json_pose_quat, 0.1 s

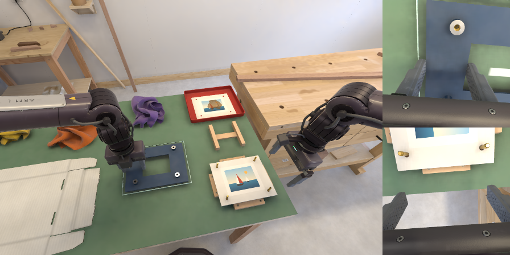R 424 -286 64, -4 17 -98, 98 22 0, 110. L 421 215 29, 0 0 -100, 21 -98 0, 56. Base. Head 2 50. Camera 132 2 602, 64 2 -77, 4 -100 0
{"right": {"position": [0.424, -0.286, 0.064], "rotation": [0.070, -0.621, -0.778, -0.055], "gripper": 0.110}, "left": {"position": [0.421, 0.215, 0.029], "rotation": [0.001, -0.994, -0.106, 0.000], "gripper": 0.056}, "base": [0.000, 0.000, 0.000], "head": [0.036, 0.872]}

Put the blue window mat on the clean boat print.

{"left": {"position": [0.421, 0.215, 0.030], "gripper": 0.050}}
